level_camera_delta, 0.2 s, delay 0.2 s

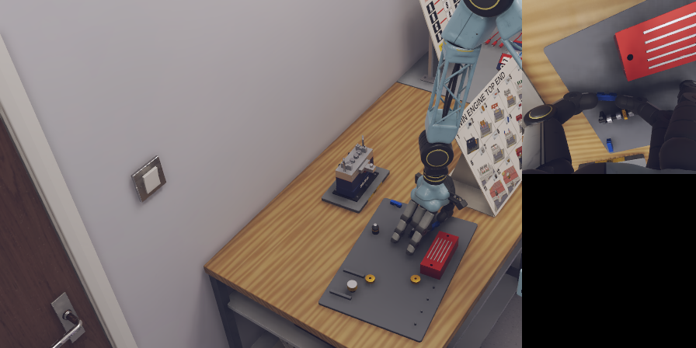R 285 1405 1347, 0 100 0, -81 0 -58, 26, tips 0 -30 158, 30 118 162, 0 20 160, -30 116 165. Camera 1424, -9 65 76, 99 14 0

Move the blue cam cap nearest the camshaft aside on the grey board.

R500487501500501500485t500507497i500490507m500491497r500494505
